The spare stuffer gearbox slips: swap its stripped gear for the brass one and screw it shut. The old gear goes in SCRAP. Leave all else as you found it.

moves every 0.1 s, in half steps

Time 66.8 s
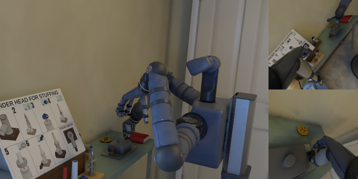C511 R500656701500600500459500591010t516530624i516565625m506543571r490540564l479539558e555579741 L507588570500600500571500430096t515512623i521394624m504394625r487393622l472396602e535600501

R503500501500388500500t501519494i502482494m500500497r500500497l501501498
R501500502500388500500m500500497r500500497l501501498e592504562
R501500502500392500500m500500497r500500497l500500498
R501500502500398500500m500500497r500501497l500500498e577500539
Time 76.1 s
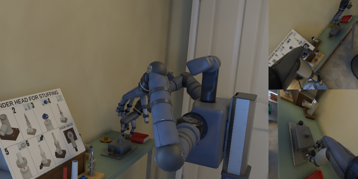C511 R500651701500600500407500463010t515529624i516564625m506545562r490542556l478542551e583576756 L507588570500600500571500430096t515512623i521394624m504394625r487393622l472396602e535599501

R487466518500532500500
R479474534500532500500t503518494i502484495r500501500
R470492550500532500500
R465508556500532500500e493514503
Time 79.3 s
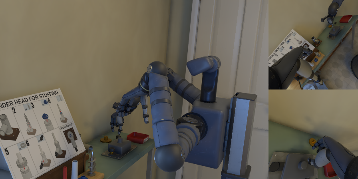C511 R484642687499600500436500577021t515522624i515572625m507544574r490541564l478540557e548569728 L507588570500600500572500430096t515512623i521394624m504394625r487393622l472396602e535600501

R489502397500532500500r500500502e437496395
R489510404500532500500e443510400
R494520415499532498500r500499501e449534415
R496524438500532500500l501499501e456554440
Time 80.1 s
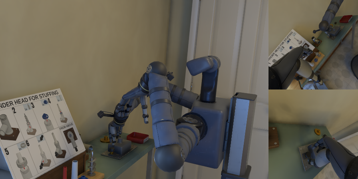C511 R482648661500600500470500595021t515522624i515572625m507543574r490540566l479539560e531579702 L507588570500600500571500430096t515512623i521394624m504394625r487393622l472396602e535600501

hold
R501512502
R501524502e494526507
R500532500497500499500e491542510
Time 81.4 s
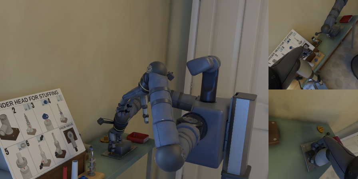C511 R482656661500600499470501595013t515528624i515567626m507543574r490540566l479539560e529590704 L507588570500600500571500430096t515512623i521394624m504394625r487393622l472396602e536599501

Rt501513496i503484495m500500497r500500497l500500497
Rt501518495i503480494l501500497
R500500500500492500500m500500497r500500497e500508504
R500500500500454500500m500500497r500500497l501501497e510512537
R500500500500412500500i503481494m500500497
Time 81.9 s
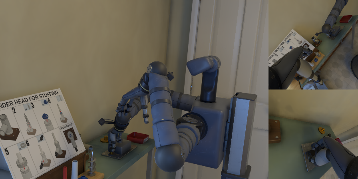C511 R482657661500600499457501590010t515530624i515565625m507544570r491540562l479539556e530591708 L507588570500600500571500430096t515512623i521394624m504394625r487393622l472396602e535599501

R500500500499392503500m500500497r500500497
R500500500499388503500t502517495m500500497r499500497l500500498
R500500500500386500500
R500500500500388500500m500500497r500501498l500500498
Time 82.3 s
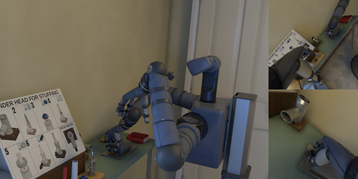C511 R482656661500600500405501530010t515529624i515564625m507544567r490540559l479540553e539589725 L507588570500600500571500430096t515512623i521394624m504394625r487393622l472396602e536600501

R502500499498396501500
R502500499498404501500
R500500500498428501500t500509498i501490498
R499500498498466501500t500499500i500499500m500500501r500499500l500500501
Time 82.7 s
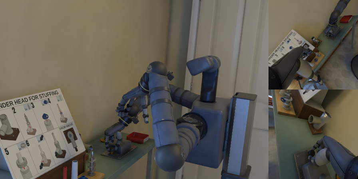C511 R482656661500600500407500464011t516529624i515565625m507544565r491541558l479540552e547590737 L507588570500600500572500430096t515512623i521394624m504394625r487393622l472396602e536600501

R499502498500516500500t500498500i500501500e496522501
R500502500500566500500t500498500i501502500e477528479
R500502500500598500500t500499500
R499500498500612500500
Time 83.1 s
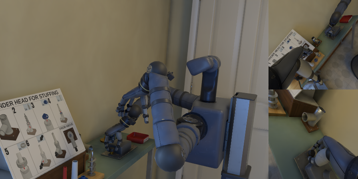C511 R482657661500600499400500500015t515526624i516567626m507544566r491540558l479540553e543593733 L507588570500600500572500430096t515512623i521394624m504394625r487393622l472396602e536599501

R499498498500616500500
R500498500502616499500e448494408
R500500500502616499500
R500498500502616499500e460522410
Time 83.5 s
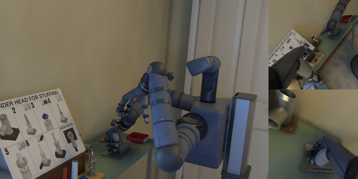C511 R482657661500600498433501574015t515526624i516567626m507544566r491540558l479540553e533593715 L507588570500600500572500430096t515512623i521394624m504394625r487393622l472396602e535600502

R500498500502594499500i499499500m499500509r499500508l500499507
R502498499504548499500t500508499i500492498m499500508r499501507l500499506
R502498499502492499500t501515496i502485495m500500503r499501503l500500502
R501500502500436500500t502520494i503480493m500500497r500500497l501501497
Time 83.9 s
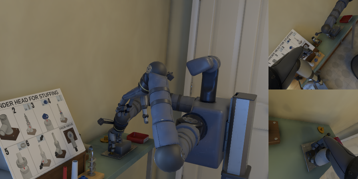C511 R482657661500600499464501593011t516529624i515566625m506543573r490540564l478539558e529596707 L507588570500600500571500430096t515512623i521394624m504394625r487393622l472396602e535600501

R501498502501400502500t501517495r500500497l501501497
R501498502501388502500t501518494m500500497r500500497l501501498
R500498500500386500500m500500497r500501497l500501498
R500498500500386500500m500500497
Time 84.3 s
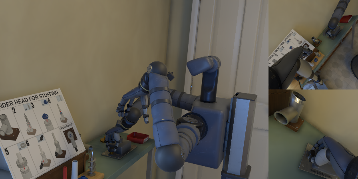C511 R482657661501600500409501541010t516530624i516565625m506543568r490540560l479540555e537592723 L507588570500600500571500430096t515512623i521394624m504394625r487393622l472396602e535600501

R501498502498392501500m500500497r500501497l500500498
R501498502498400501500
R500500500498410501500t500514496i502485496m500500498l500500498
R498498501498444501500t500505499i501494499m500500501r500500501l500501500
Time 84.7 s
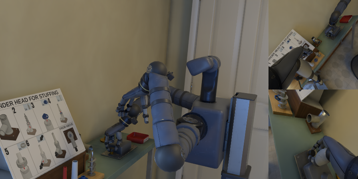C511 R482657661501600500405501468010t516530624i515565625m506543565r490541557l478540553e547592737 L507588570500600500572500430096t515512623i521394624m504394625r487393622l472396602e535600501

R498498501498486501500t500499500i500501500l500500501
R500500500498538501500t500498500i500502500e491520493
R500500500500582500500
R498500501500606500500
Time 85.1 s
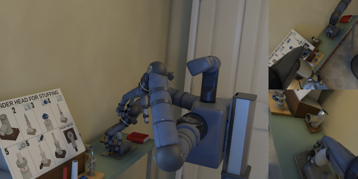C511 R482657661501600499401501488014t516527624i515568625m506543566r490541559l478540553e545595735 L507588570500600500572500430096t515512623i521394624m504394625r487393622l472396602e535600501

R497498499500612500500
R499500498500614500500
R499500498502616499500i500499500
R500500500502616499500e455498404
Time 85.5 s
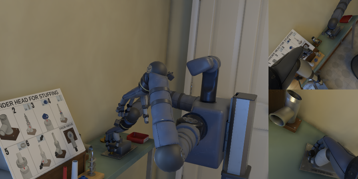C511 R482656661500600498424501565014t516527624i515567625m506543566r490541559l478540553e534596718 L507588570500600500572500430096t515512623i521394624m504394625r487393622l472396602e535600501

R500500500502612499500t499499500m500500508r500499507l501499506
R502498499504576499500t499502500i500498500
R502500499502528499500t500509498i501491498m500501505r500500504l501499503
R501500502500468500500t501517496i502484495m500500498r500501498l500501498
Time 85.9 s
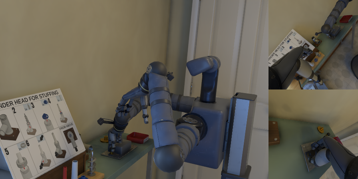C511 R482656661500600499469501595012t515528624i516567625m506543573r490540565l479539559e529597706 L507588570500600500571500430096t515512623i521394624m504394625r487393622l472396602e535600502

R501500502500418500500t502518495i503481494r500500497l501500497
R503498501500392500500t501518495m500500497r500500497
R501498502500386500500m500500497r500500497l501501498
R500500500500386500500i502482494m500500497l500500498
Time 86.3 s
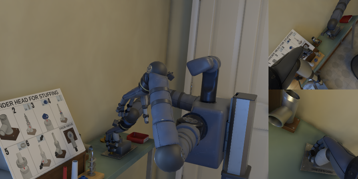C511 R482656661501600499415501553010t516530624i516565625m507543569r490540561l479540556e536592721 L507588570500600500571500430096t515512623i521394624m504394625r487393622l472396602e535600501

R500500500499386503500t501518494m500500497r500500497l500500498
R501500502499394503500m500500497r500501497l500500498
R501500502498402501500e544492554
R498500501498420501500m500500497r500501498l500501498
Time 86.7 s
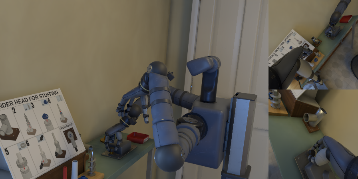C511 R482656661500600500401500486010t516530624i516565625m507543566r490541558l479540553e546591735 L507588570500600500571500430096t515512623i521394624m504394625r487393622l472396602e535600501

R498498501498458501500
R498500501498488501500
Rm500501499r499501499l500501499
hold
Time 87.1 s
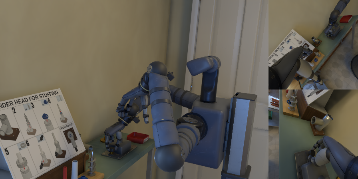C511 R482656661500600499409500459010t516529624i516565625m507544563r490542556l478541551e548591737 L507588570500600500572500430096t515512623i521394624m504394625r487393622l472396602e535600501

Rt500511497i501489497r500501500
R498500501500502500500t500502500i500498500m500499500r501499500l500499500
R498500501500518500500t500499500i500501500m500499501e493508494
R500500500500558500500t500498500i500502500r500499500l500499501e480520480
R500500500500594500500
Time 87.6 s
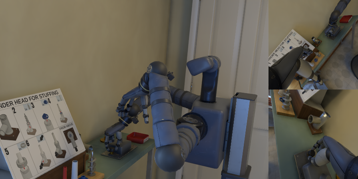C511 R482656661500600499405500469013t516527624i516566625m507543564r491541556l478541551e546593736 L507588570500600500571500430096t515512623i521394624m504394625r487393622l472396602e535600501

R498500501500610500500
R499500498502614499500
R499500498502614499500i500499500e446494409
R499500498502614499500
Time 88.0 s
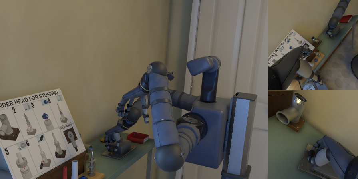C511 R482656661500600498417501556014t516526624i515567625m507543564r490541557l478540552e535593721 L507588570500600500572500430096t515512623i521394624m504394625r487393622l472396602e535600501

R500498500502614499500
R502500499502600499500t499500500i500497500m500500510r500499510l501499508e469532424
R502500499501556497500t499506499i500495499r500499509l501499507 Le498500501
R502500499501504497500t500513497i501488497m500501505r500500504l501500504
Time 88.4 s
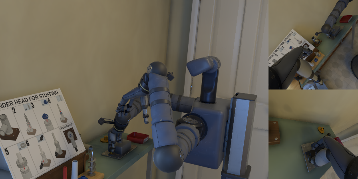C511 R482656661500600499469501595013t515527624i515566625m507543571r491540564l479539558e529597706 L507588570500600500572500430096t515512623i521394624m504394625r487393622l472396602e535600502

R503498501500446500500t502519494i503482494m500500497r500500497l500500498
R503500501501404502500i503482494m500500497r500500497l501500497
R501500502501388502500t501518495i503481494m500500497r500500497l501500498
R501498502500386500500m500500497r500500497l501501498
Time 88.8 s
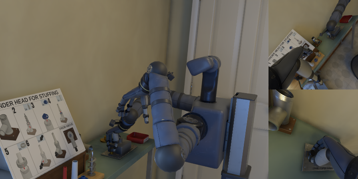C511 R482656661500600500422500563010t517529624i515565625m507543569r491540561l479539556e534593718 L507588570500600500571500430096t515512623i521394624m504394625r487393622l472396602e535600501

R501500502500386500500l500500498
R501500502498388501500m500500497r500500497l500500498
R501500502498398501500m500500497r499501498l500500498
R501500502498406501500t500516495i503484495
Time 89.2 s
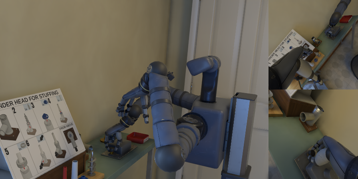C511 R482656661501600500401500488010t517529624i515565625m507543565r491540558l479540553e545592734 L507588570500600500571500430096t515512623i521394624m504394625r487393622l472396602e535600501

R498500501498436501500t499507498i501492498m499500500r500501500
R498500501t500499500i500500499m500500502r501499501l500500501
R500500500500526500500t500498500i500502500e495516498
R500500500500574500500t500498500i500502500
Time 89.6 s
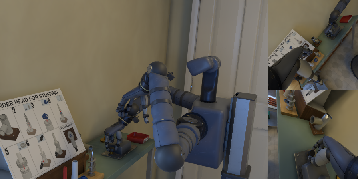C511 R482656661500600500405500468013t517527624i515566625m507543566r491540559l479540553e547594737 L507588570500600500572500430096t515512623i521394624m504394625r487393622l472396602e535600501

R498500501500604500500
R498498501500612500500
R499498498500614500500t500499500r500500501
R499500498502614499500
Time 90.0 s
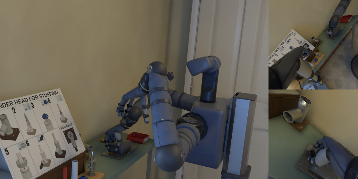C511 R482656661500600498411501545015t517526624i515567625m507543566r491540559l479540553e537595724 L507588570500600500572500430096t515512623i521394624m504394625r487393622l472396602e535600501

R500500500502614499500m500500501l500500501e453502402
R500500500502614499500t498500500m499500506r499500504l500499504
R502500499502584499500t498504500i500496500m499500508r499501507l500499506e474508431
R502500499501538497500
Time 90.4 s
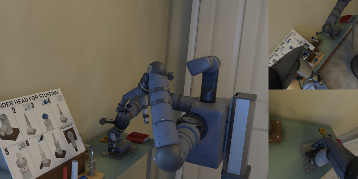C511 R482656661499600499466501594014t515526624i515567625m506543571r490540563l478539557e529597707 L507588570500600500572500430096t515512623i521394624m504394625r487393622l472396602e535600501

R501498502502480499500i500501500m500501503
R500500500500426500500t501504499i501496499r499500500
R503500501500396500500t501511497i502488497m500500497r500500497l501500498
R503500501500386500500t501517495i503480494
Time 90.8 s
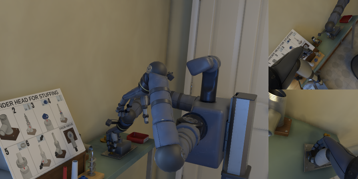C511 R482656661500600499431501572011t517529624i516566625m506543573r490540565l479539559e533593715 L507588570500600500571500430096t515512623i521394624m504394625r487393622l472396602e535600501

R501500502500386500500t499517494m500500497r500500497l501501497
R503500501500386500500t499519494i502482494m500500497r500500497l501500497
R503498503498390501500m500500497r500500497
R501500504498400501500m500500497r500500497l500500498e546500560
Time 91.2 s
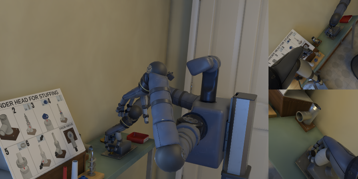C511 R482656660501600500400501498010t517530624i515564625m506543569r490540561l479539556e543592732 L507588570500600500572500430096t515512623i521394624m504394625r487393622l472396602e536600501

R500500504498416501500t499513496i502487496e534492539
R500498504499450503500t500504499i501496499m500500501r500500501l500500501
R499500503498494501500t500499500i500501500m500500502
R499500503500548500500t499498500i500502500e488522492
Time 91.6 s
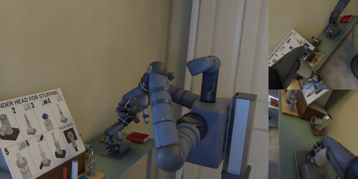C511 R482656661500600500407500463011t518529624i515566625m506543569r490540561l479539555e547591737 L507588570500600500572500430096t515512623i521394624m504394625r487393622l472396602e535600501

R499500503500588500500t499498500
R498500501500608500500
R499498498500612500500
R499500498502614499500
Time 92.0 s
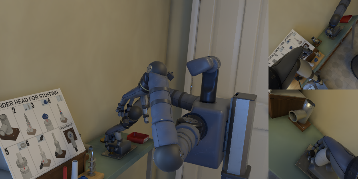C511 R482656661500600499406501533014t516526624i515567625m506543570r490540562l479539556e539593726 L507588570500600500571500430096t515512623i521394624m504394625r487393622l472396602e534600502

R499500498502614499500e449500406
R499500498502614499500
R502500499501606497500t499504500i500497500m500500505r500500504l500500504e464534417
R502500499501566497500t499504499i500497499m500500504l500500503
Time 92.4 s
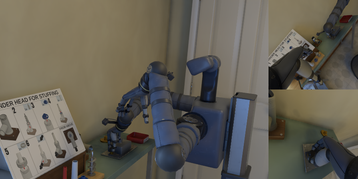C511 R482656661499600499460501592014t516527624i515567625m506543571r490540563l479539557e530597708 L507588570500600500571500430096t515512623i521394624m504394625r487393622l472396602e536599501

R500502500501516497500t500511497i502489497m500500501r500501501l500500501
R501500502500456500500t502517495i503482495m500500497r500500497l501500497e509478524
R503500501500410500500t502518495i503482495 Le494502502
R503500501500390500500i502483495m500500497r500500497
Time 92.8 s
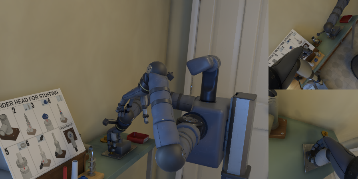C511 R482656661500600499440501580010t516529624i516564625m507543571r490540562l479539556e532594713 L507588570500600500571500430096t515512623i521394624m504394625r487393622l472396602e536599501

R501500502500386500500t501519494m500500497r500500497l500500498
R501500502498386501500i502483494m500500497l500500498
R503500501498388501500m500500497r500500497l500501498
R501500502498394501500
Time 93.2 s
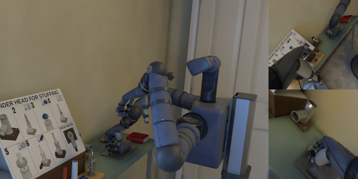C511 R482656661501600500400501510010t517529624i516565625m507543567r491540559l479539554e542592730 L507588570500600500572500430096t515512623i521394624m504394625r487393622l472396602e535600501

R501500502498402501500m500500497r500501498l500501498e544500554
R498500501498428501500
R498500501498466501500
Rm500501498r499501499l500501499
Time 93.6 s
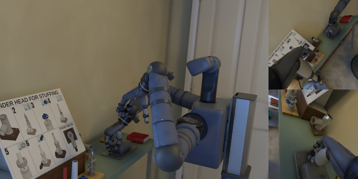C511 R482656661500600500408500460010t517529624i516565625m507543564r491541558l479540552e548592738 L507588570500600500572500430096t515512623i521394624m504394625r487393622l472396602e535600502

hold
hold
Rt500509498i501491498
R498500501500508500500t500501500i500499500m500499501r501500500l500499500
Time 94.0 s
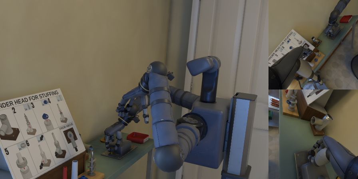C511 R482656661500600499408500460011t517529624i516565625m507544563r490542557l478541552e548593738 L507588570500600500571500430096t515512623i521394624m504394625r487393622l472396602e535600502

R500500500500546500500t500499500i500502500e484524487
R500502500500586500500t500499500 Le504498499
R498502501500606500500
R498500501502612499500
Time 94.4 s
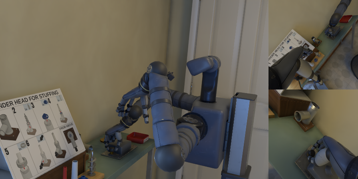C511 R482656661500600499402501521014t516527624i516567625m507543564r491542557l478540552e542596731 L507588570500600500572500430096t515512623i521394624m504394625r487393622l472396602e535600501

R499498498502614499500e445492410
R501500497502614499500
R500500500502614499500t501501499i500499500e454500402
R500500500502608499500t499500500i499499501m500500511r499499509l501499508 Le502500499
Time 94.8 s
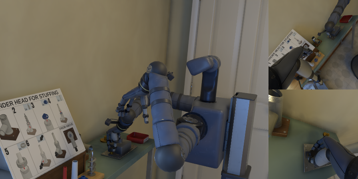C511 R482656661499600499450501587014t516526624i516567625m507543564r491541557l478540552e532596713 L507588570500600500571500430096t515512623i521394624m504394625r487393622l472396602e535599501

R502498499502570499500t499506499i500497499m500500510e481504445
R502500499501520497500t500514497i501490497m500501505r499500504l501500504 Le496502501
R500500500501462497500t501517495i502485495m500500497r500500497l500500498
R501500502500414500500m500500497r500500497
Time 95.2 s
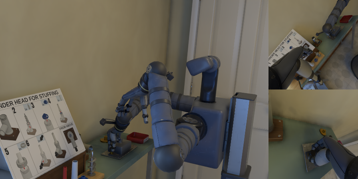C511 R482656661500600499450501587010t516530624i516566625m507543570r490540562l479540556e530595708 L507588570500600500571500430096t515512623i521394624m504394625r487393622l472396602e535600502

R501498502498392501500t501516495i502484495m500500497r500500497l500500498
R501498502500386500500t501518495i502483495m500500497r500500497l501501498
R501500502500386500500l501501498
R501500502498386501500m500500497r500501497l501501498
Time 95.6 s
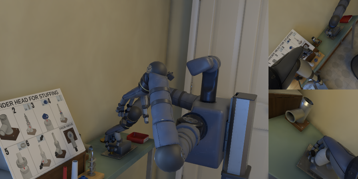C511 R482656660501600500402501522010t516530624i515565625m507543567r490540559l479540554e538591725 L507588570500600500571500430096t515512623i521394624m504394625r487393622l472396602e535600501

R501500502499394503500m500500497l500500498
R501500502499402503500e545496556
R499500503498426501500t500510497i501491497m500500499
R496500501498464501500t500501500i500499500m500500502r500500501l500500501
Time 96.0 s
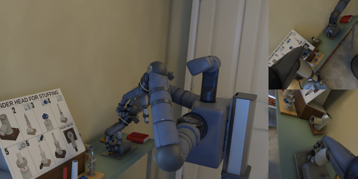C511 R482656661500600500407500464010t517530624i515565625m507543564r490541558l479540552e547591737 L507588570500600500571500430096t515512623i521394624m504394625r487393622l472396602e535600501

R498500501498510501500t499498500i500501500e498516501
R498500501499560498500t499498500i500502500e481524484
R498502501499596498500
R498500501500610500500
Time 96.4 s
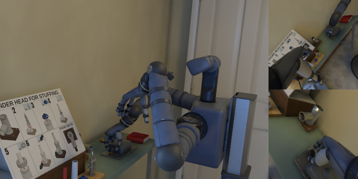C511 R482656661501600499400501499014t516527624i515567625m507543566r490541559l478540553e543594733 L507588570500600500571500430096t515512623i521394624m504394625r487393622l472396602e535599501

R499498498501614502500i500499500
R499498498502614499500e445498405
R499500498502614499500
R499500498502614499500
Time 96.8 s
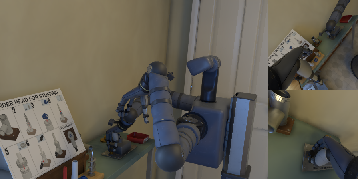C511 R482656661499600498440501580014t516526624i515567625m507543566r490541559l478540553e533594716 L507588570500600500571500430096t515512623i521394624m504394625r487393622l472396602e536599501

R502500499502596499500t499500500i500497500m499500508r500499507l500499506e470530426
R502500499501552497500
R502500499501498497500t499501500i500499500
R502500499500440500500t500509498i501493498m500501500r500500501l501500500e513474536
